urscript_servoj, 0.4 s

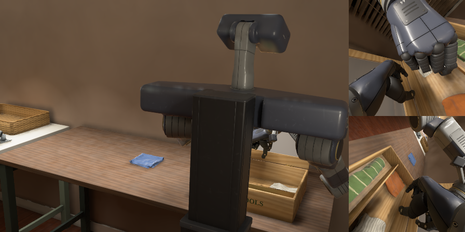R joints 11 54 -51 89 55 -78 -43, 512 59 1005, 36 2 -93, -1 100 2, 28, tips 15 17 125, 15 77 126, 6 44 74, -10 40 66, -21 39 60. L joints 18 69 -51 58 80 -82 -65, 609 60 1006, 17 -2 -98, 1 100 -2, 28, tips 15 -17 124, 15 -76 125, 6 -43 74, -10 -41 66, -21 -39 60. Torso joints 606. Base. Camera -928 -280 1538, 86 44 -25, 46 -89 2
servoj([0.1846, 0.9470, -0.8833, 1.5522, 0.9651, -1.3674, -0.7524]) # right
rq_move(181) # right
set_thumb([0.015, 0.017, 0.125]) # right
set_index([0.015, 0.077, 0.126]) # right
set_middle([0.006, 0.044, 0.074]) # right
set_ring([-0.010, 0.040, 0.066]) # right
set_little([-0.021, 0.039, 0.060]) # right
servoj([0.3195, 1.2099, -0.8926, 1.0073, 1.3986, -1.4386, -1.1396]) # left
rq_move(181) # left
set_thumb([0.015, -0.017, 0.124]) # left
set_index([0.015, -0.076, 0.125]) # left
set_middle([0.006, -0.043, 0.074]) # left
set_ring([-0.010, -0.041, 0.066]) # left
set_little([-0.021, -0.039, 0.060]) # left
set_torso([0.606])
set_base([0.000, 0.000, 0.0000])

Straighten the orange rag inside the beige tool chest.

servoj([0.1685, 0.9382, -0.8905, 1.5340, 0.9507, -1.3460, -0.7534]) # right
rq_move(205) # right
set_thumb([0.015, 0.023, 0.125]) # right
set_index([0.015, 0.071, 0.126]) # right
set_middle([0.006, 0.044, 0.073]) # right
servoj([0.3305, 1.1989, -0.8981, 1.0128, 1.3917, -1.4442, -1.1452]) # left
rq_move(200) # left
set_thumb([0.015, -0.022, 0.124]) # left
set_index([0.015, -0.071, 0.125]) # left
set_middle([0.007, -0.044, 0.073]) # left
set_base([0.000, 0.000, -0.0002])
